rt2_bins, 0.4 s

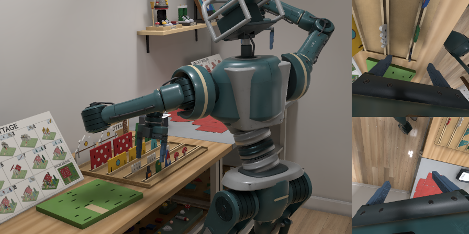R 362 -328 1257, 0 0 -100, 58 82 0, 110. L 276 262 899, -13 22 -97, -88 -48 0, 93. Base. Camera -1243 1032 1510, 83 -49 -26, -51 -86 -3

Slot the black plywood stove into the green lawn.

0 128 128 128 128 128 128 0 128 128 121 128 128 128 163 128 128 128
